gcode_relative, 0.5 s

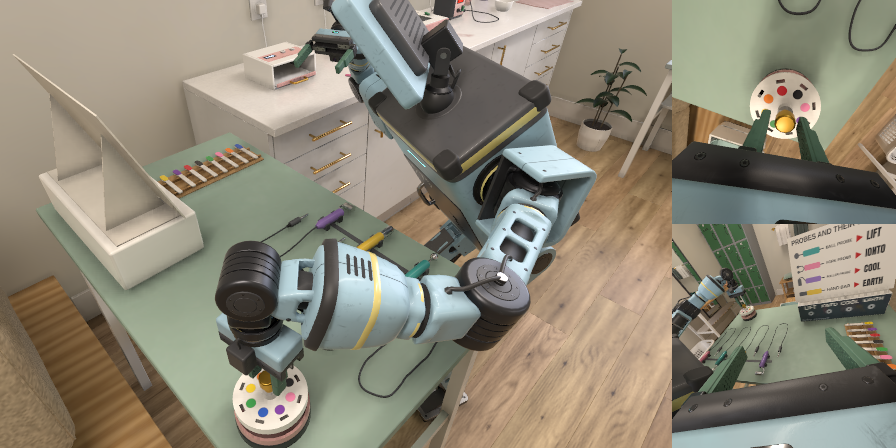R 303 -303 299, 73 62 -29, 64 -77 -5, 110. L 631 377 106, 0 -2 -100, -55 83 -2, 37. Base. Camera 667 742 685, -28 -72 -63, -93 37 0

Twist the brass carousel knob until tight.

T2 G91 G1 X0.0 Y0.0 Z0.0 A0.5 B0.9 C55.0 S37.5
